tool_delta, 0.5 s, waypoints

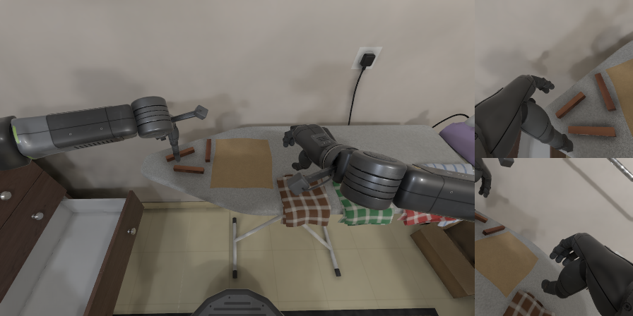R 135 387 346, -11 90 41, -24 -43 87, 42, tips 15 18 125, 21 75 126, 4 75 126, -13 76 122, -27 77 109. L -192 461 452, -1 100 5, 31 5 -95, 96, tips 15 12 123, 23 -106 124, 6 -106 126, -10 -40 66, -22 -39 60. Base. Head 0 49. Camera 1439, 0 76 65, 100 0 0

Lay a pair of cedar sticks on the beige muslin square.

R500500500500500500499t500500500l500500500 L513502541495498481500t500500500i500501501m500500500r500500500l500500500 B500500500 E500500
